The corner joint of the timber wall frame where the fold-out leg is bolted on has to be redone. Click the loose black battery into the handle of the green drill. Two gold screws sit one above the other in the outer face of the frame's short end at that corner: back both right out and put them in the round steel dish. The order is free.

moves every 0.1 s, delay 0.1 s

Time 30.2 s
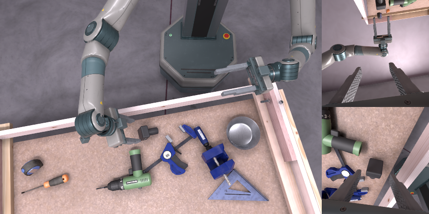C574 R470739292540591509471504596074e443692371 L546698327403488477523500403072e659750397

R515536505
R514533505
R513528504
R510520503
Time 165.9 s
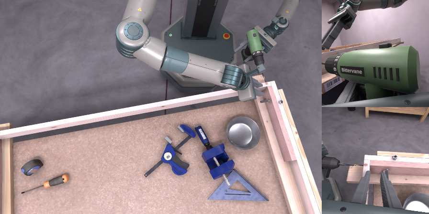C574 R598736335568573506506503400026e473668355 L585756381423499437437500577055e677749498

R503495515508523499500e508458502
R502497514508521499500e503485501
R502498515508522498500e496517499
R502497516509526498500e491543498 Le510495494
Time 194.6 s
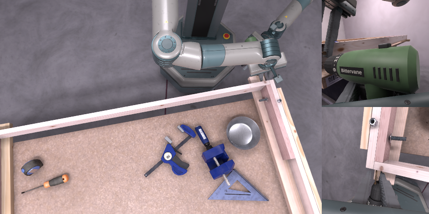C574 R608748353534594506407534484022e501684352 L584760373426503433433492573055e687748484

R499499500 Le515492486
Le514492487
Le514492487
Le514492486
Le515492486
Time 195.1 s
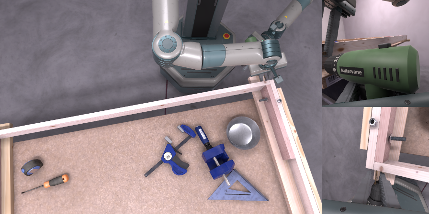C574 R608748353533594506407534484022e501683352 L584760373426503433433492573055e687748484

Le515492486
Le515492486
Le514492486
Le514492486
Le514492486
Le514492486
Le514492486
R499499501 Le514492486
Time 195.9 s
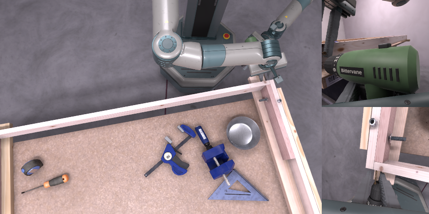C574 R608748353533594506407534484022e501683352 L584760373426503433433492573055e687748484

Le515493486
R499499501500500500478 Le515493486
Le515492486
Le515492486
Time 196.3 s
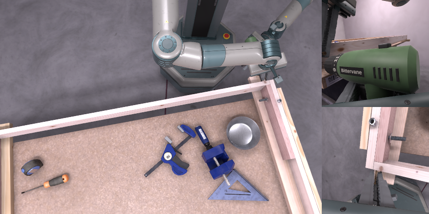C574 R608748353533594506407534484003e501684352 L584760373426503433433492573055e687748484

Le514492487
Le514492487
R499500500 Le514492487
Le514492487
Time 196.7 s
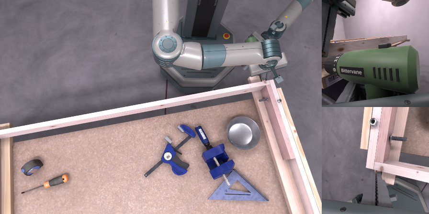C574 R608748353533594506407534483002e501684352 L584760373426503433433492573055e687748483

Le514492487
Le514492487
Le514492487
Le515493487
Le515492487
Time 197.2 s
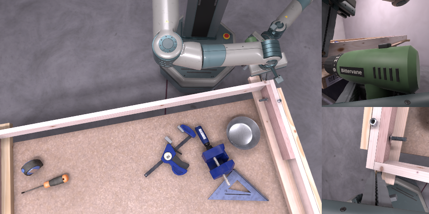C574 R608748353533594506407534483002e501683352 L584760373426503433433492573055e687748483

Le515492487
Le515492487
Le514492487
Le514492487
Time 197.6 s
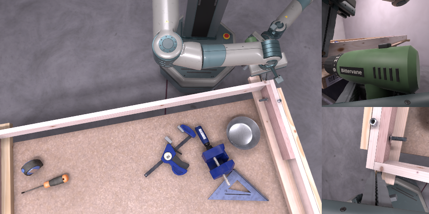C574 R608748353533594506407534483002e501684352 L584760373426503433433492573055e687748483

Le514492487
Le514492487
Le515492487
Le515492486
Le515492486
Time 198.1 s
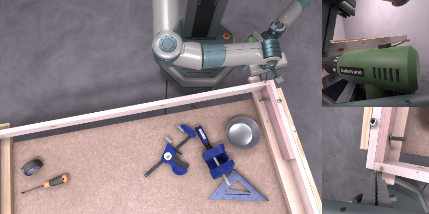C574 R608748353533594506407534483002e501684352 L584760373426503433433492573055e687748483

R499500501 Le514492486
R499500502 L502500498e514492486
R498500503 Le515492485
R498500504 L502500497e515493484
R498500506 L502500496e516492483
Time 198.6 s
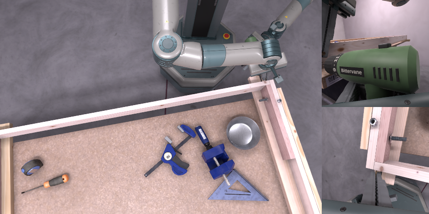C574 R608748353533594506407534483002e501684352 L584760373426503433433492573055e687748484

R498500508 Le516492482
R497500509 L503500495e517492481
R497500511501500500500 L503500494e518492479
Le518492478
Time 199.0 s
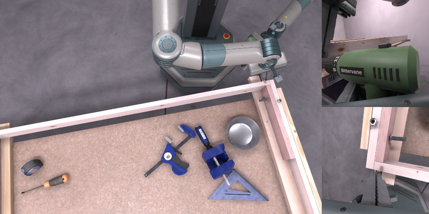C574 R608748353534594505408534483002e501683352 L584760373427503432432493573055e687748484

R497500512 L503499493e519491478
Le519491477
R497500513 Le519491477
Le519491477
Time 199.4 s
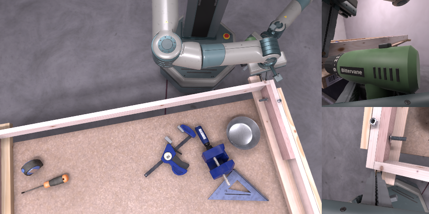C574 R608748353534594504408534483002e500683352 L584760373427503432432493573055e687748484

Le519491477
Le519491477
R497500512 Le520491477
Le520491477
Le520491477
Le520491477
Le519491477
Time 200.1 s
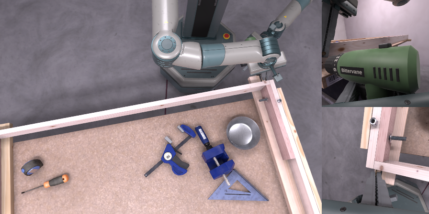C574 R608748353534594504408534483002e500683352 L584760372427503432432493573055e687748484

Le519491477
Le519491477
Le519491477
Le519491478
R497500513 Le519491477
R497499513 Le519491477
R497499514 L503499493e519491476
R496499515 Le520491475
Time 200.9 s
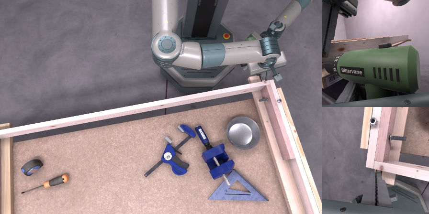C574 R608748353534594503408534483002e500683352 L584760372427503432432493573055e687748484

R496498516 L504499492e520491474
R496498517 L504499491e520491474
R496498518 Le520491473
L503499491501502498507e521491472
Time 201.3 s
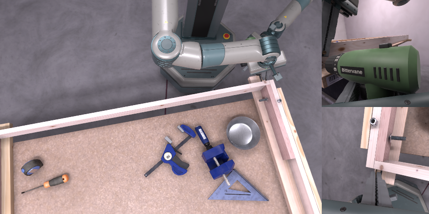C574 R608748353534594503408534483002e500683352 L584760372427503431431493572056e687748484

Le521490472
R496499519 L503498491
hold
hold
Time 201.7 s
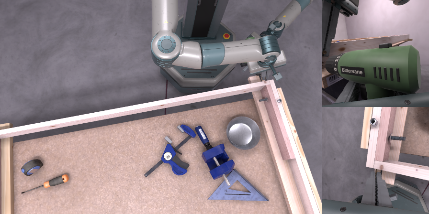C574 R608747353535594502408534483002e500683352 L584760372428503431431493572056e687748483

hold
R496499518507497502500
R495498517510495502500
R496497517513496503500
R496497517513498503500
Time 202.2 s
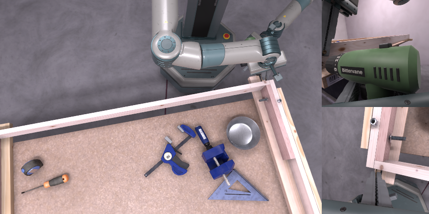C574 R608747353534594505408534483002e500683352 L584760372428503431431493572056e687748483

R498498517510503502500
R498499516505505501500
R499500516500507501500
R498501516497506500500
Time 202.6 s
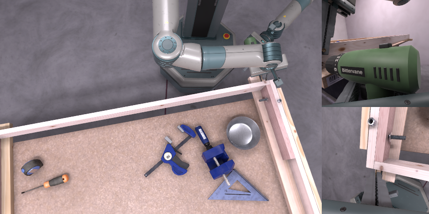C574 R608747353533594511407535488002e501684352 L584760372428503431431493572056e688748483

R498502516494503500500
R497503515492500499500
R496503515492496499500
R495502515494494500500
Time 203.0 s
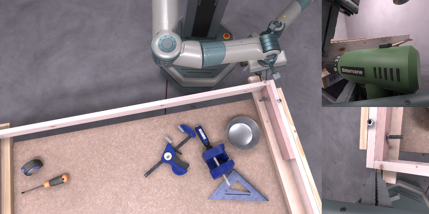C574 R609747353535594498407535489002e500682352 L584760372428503431431493572056e687748483

R495502515499491501500
R494501516503490501500
R495500516508490502500
R495499516511491503500
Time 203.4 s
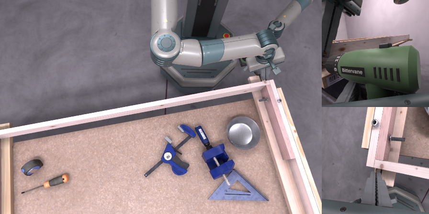C574 R608748353536593494408534479002e499682352 L584760372428503431431493572056e687748483

R495498517514494504500
R496498516515498504500
R497498516515501503500
R498498516513504503500
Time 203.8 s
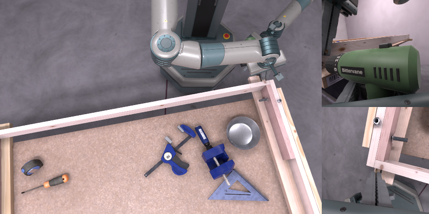C574 R608747353534594506409534478002e500682352 L584760372428503431431493572056e688748483

R501499508508507502500
R502499501502509501500e502495499
R502500501497509499500 Le514493484
R502501501492507498500 L502500497501503498500
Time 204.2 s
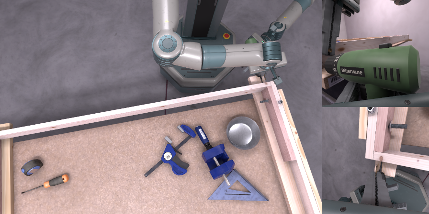C574 R607747357532594515407533488002e501683352 L584760371428503431431492572056e688748481

R502502501489504498500
R502503500488501498500
R501504500489498498500
R500505499490495498500
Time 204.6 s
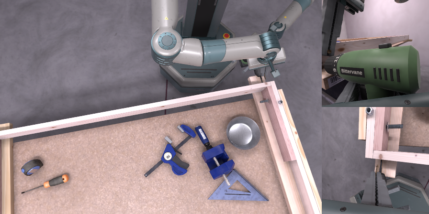C574 R607747357533594502406533490002e500679351 L584759371428503431431492572056e688748481

R499505499494492498500
R498505499498491499500
R497504500503491500500
R497503500506493502500
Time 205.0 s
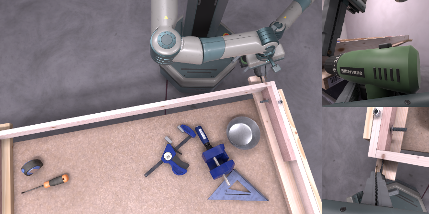C574 R608747357535593497408534481002e499679351 L584759371428503431431492572056e688748481

R498502501507497502500
R499501501506502502500
R500501502503505501500
R500501502501506501500
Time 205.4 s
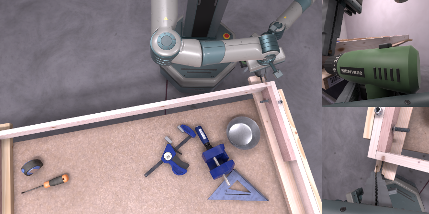C574 R607747357534594506409534478002e499680351 L584760371428503431431493572056e689748480

hold
hold
R500501502501500499500
hold
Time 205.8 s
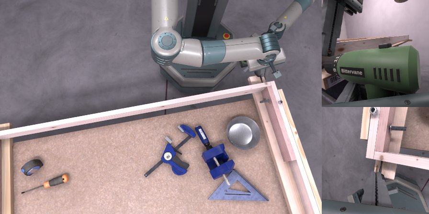C574 R607747357533594505407534484002e500679351 L584760371428503431431492572056e688748481

hold
R500494503500500500500
R500486503
R499472501 L502500498
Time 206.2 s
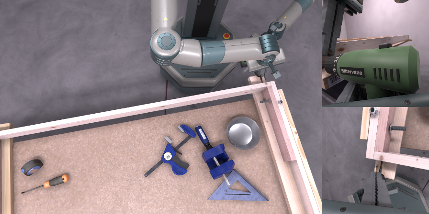C574 R607747357534594506407534484002e499680351 L584760371428503431431492572056e689747480

R497464493
R493464478 L502500499
R489470463500500501500
R482482449500500502500
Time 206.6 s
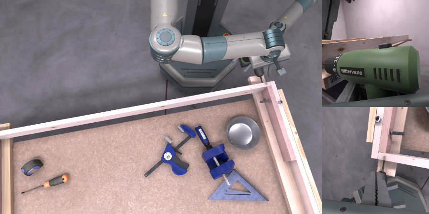C574 R607736354534594506407534484002e499673351 L584760371427504432432492572056e689747480

R476493441499500504500
R469505437498500507500
R465511436498500509500
R462514436497500511500
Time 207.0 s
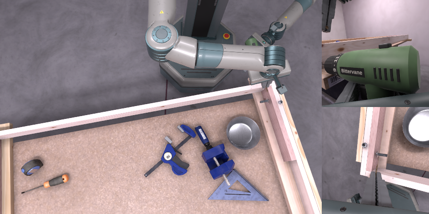C574 R599733335529595506406530484002e497671351 L584760371427504432432492573056e689747480

R461515437497500511500
R463517440497500511500
R466521444497500509500
R473529453498500507500
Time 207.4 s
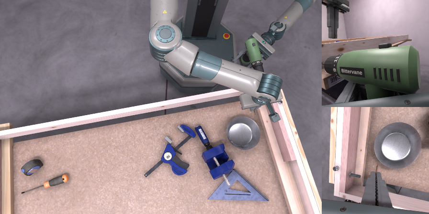C574 R586738313517598504403518483002e500670351 L584760371427504432432492573056e689747480

R480536462498500505500
R488538473
R493535481
R496524490
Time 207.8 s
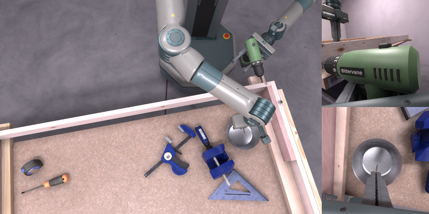C574 R578750298510599503402511483002e507676351 L584760371427504432432492573056e689747480

R498514495
hold
hold
hold
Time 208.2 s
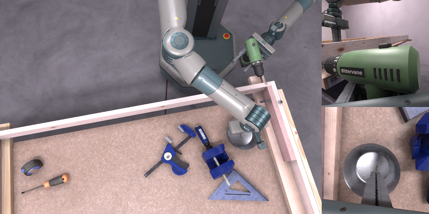C574 R577756295510599502402510482002e509679352 L584760371427504432432492573056e689747480

R499499501
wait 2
R499501501
R499503501
R499507501
R499510501
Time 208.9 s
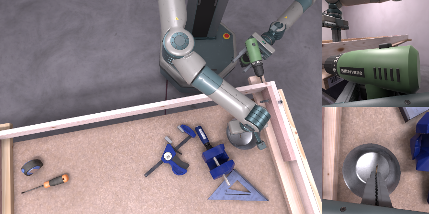C574 R577757295510599502402510482002e509680352 L584760371427504432432492573056e689747480

R499511501
R499509501
R499506501
R499503501500500500514
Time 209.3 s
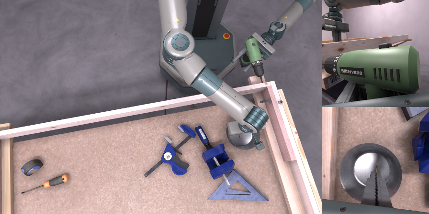C574 R577761295510599502402510482002e510682352 L584760371427504432432492573056e689747480

hold
hold
hold
R499498501
R499494501
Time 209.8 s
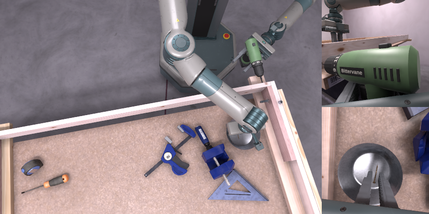C574 R577762295510599502402510482016e510683352 L584760371427504432432492573056e689747480

R499489501
R499483501
R499480501
R499482501
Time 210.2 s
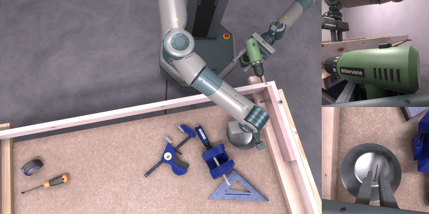C574 R577758295510599502402510482016e510681352 L584760371427504432432492573056e689747480

R499488500
R499494501
hold
hold
